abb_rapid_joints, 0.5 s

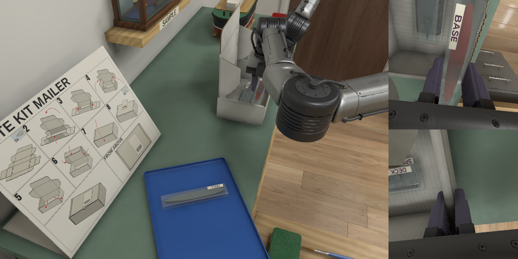R joints 113 -3 -126 97 88 -49 85, 506 86 858, 33 9 -94, 26 -96 1, 9. L joints 90 60 -89 119 91 -91 -16, 448 281 913, 0 1 -100, -97 -25 0, 28. Torso joints 380. Base. Camera 158 1059 1451, 42 -62 -66, -82 -57 0
T_ROB_R: MoveAbsJ [112.6,-2.5,-126.0,96.7,88.0,-48.9,84.6], vmax, fine, tool0;
T_ROB_R: g_MoveTo 9.2;
T_ROB_L: MoveAbsJ [90.4,59.9,-89.2,119.1,90.5,-91.4,-16.2], vmax, fine, tool0;
T_ROB_L: g_MoveTo 28.4;
Set_torso [380.2];
Set_base [0.0,0.0,0.0];

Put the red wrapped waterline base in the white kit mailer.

T_ROB_R: MoveAbsJ [112.8,-2.5,-125.8,96.8,88.2,-49.1,84.5], vmax, fine, tool0;
T_ROB_R: g_MoveTo 6.6;
T_ROB_L: MoveAbsJ [88.6,47.1,-91.9,105.9,88.2,-87.7,-16.7], vmax, fine, tool0;
T_ROB_L: g_MoveTo 26.4;
Set_torso [378.2];
Set_base [-0.1,0.0,0.0];
